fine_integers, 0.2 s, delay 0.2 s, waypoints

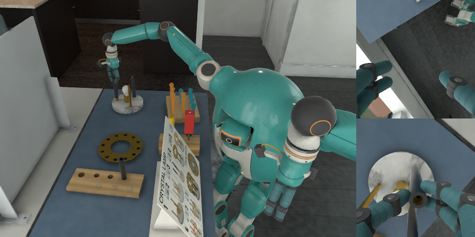R 248 -769 167, -1 -5 -100, -8 -100 5, 12, tips 0 -15 144, 12 14 145, -12 14 146. L 399 356 413, 1 0 -100, -96 -28 -1, 60, tips 0 39 145, 12 -38 146, -12 -38 146. Base. Camera 829 515 933, -50 -62 -60, -79 62 2
24778,-76899,16735,30911,-1204,-148,1185,0,-1477,14428,1152,1421,14546,-1151,1416,14565,39895,35630,41291,-25142,18756,-53,6008,0,3931,14534,1152,-3787,14637,-1151,-3788,14637,0,0,0

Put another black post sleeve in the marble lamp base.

24780,-76868,14638,30926,-1195,-48,0,0,-1271,14424,1151,1073,14480,-1151,1274,14563,39926,35655,41233,-25139,18755,-50,6041,0,3936,14540,1151,-3850,14673,-1152,-3850,14673,0,16,3
